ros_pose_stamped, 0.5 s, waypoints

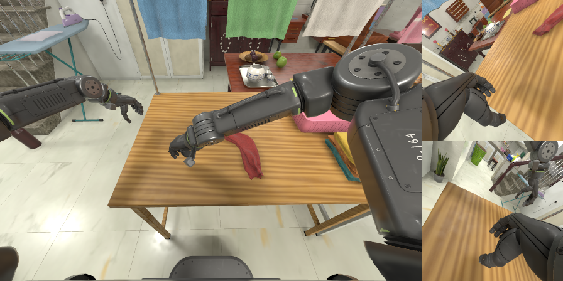R 436 99 871, 0 0 -100, 50 87 0, 47, tips 12 9 105, 18 69 105, 3 69 106, -10 69 102, -24 71 92. L 636 321 892, 0 0 -100, -87 50 0, 46, tips 12 -10 105, 18 -69 105, 3 -69 105, -11 -69 102, -23 -71 92. Base. Head 0 48. Camera 133 2 1306, 67 0 -75, 0 -100 0
right_pose: {position: {x: 0.4365, y: 0.0994, z: 0.8714}, orientation: {x: 0.257, y: 0.966, z: 0.002, w: 0.000}}
right_gripper: {position: 0.0467}
right_thumb: {thumb_x: 0.0125, thumb_y: 0.0094, thumb_z: 0.1047}
right_index: {index_x: 0.0175, index_y: 0.0686, index_z: 0.1054}
right_middle: {middle_x: 0.0032, middle_y: 0.0688, middle_z: 0.1055}
right_ring: {ring_x: -0.0101, ring_y: 0.0693, ring_z: 0.1018}
right_little: {little_x: -0.0236, little_y: 0.0707, little_z: 0.0915}
left_pose: {position: {x: 0.6362, y: 0.3210, z: 0.8923}, orientation: {x: -0.501, y: 0.865, z: -0.002, w: 0.001}}
left_gripper: {position: 0.0462}
left_thumb: {thumb_x: 0.0124, thumb_y: -0.0101, thumb_z: 0.1047}
left_index: {index_x: 0.0175, index_y: -0.0688, index_z: 0.1052}
left_middle: {middle_x: 0.0031, middle_y: -0.0690, middle_z: 0.1052}
left_ring: {ring_x: -0.0109, ring_y: -0.0689, ring_z: 0.1017}
left_little: {little_x: -0.0230, little_y: -0.0706, little_z: 0.0915}
base: {forward: 0.0000, left: 0.0000, turn_left: 0.000}
head: {pan: 0.001, tilt: 0.839}

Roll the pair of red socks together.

right_pose: {position: {x: 0.4392, y: -0.0698, z: 0.8709}, orientation: {x: 0.529, y: 0.849, z: 0.002, w: 0.000}}
right_thumb: {thumb_x: 0.0126, thumb_y: 0.0095, thumb_z: 0.1047}
right_index: {index_x: 0.0178, index_y: 0.0693, index_z: 0.1056}
right_middle: {middle_x: 0.0032, middle_y: 0.0698, middle_z: 0.1055}
right_ring: {ring_x: -0.0101, ring_y: 0.0703, ring_z: 0.1018}
right_little: {little_x: -0.0236, little_y: 0.0718, little_z: 0.0916}
left_pose: {position: {x: 0.6362, y: 0.3209, z: 0.8924}, orientation: {x: -0.501, y: 0.865, z: -0.002, w: 0.001}}
left_gripper: {position: 0.0461}
left_thumb: {thumb_x: 0.0124, thumb_y: -0.0095, thumb_z: 0.1049}
left_index: {index_x: 0.0177, index_y: -0.0689, index_z: 0.1053}
left_middle: {middle_x: 0.0031, middle_y: -0.0691, middle_z: 0.1052}
left_ring: {ring_x: -0.0110, ring_y: -0.0689, ring_z: 0.1016}
left_little: {little_x: -0.0229, little_y: -0.0707, little_z: 0.0915}
base: {forward: -0.0001, left: -0.0001, turn_left: 0.000}
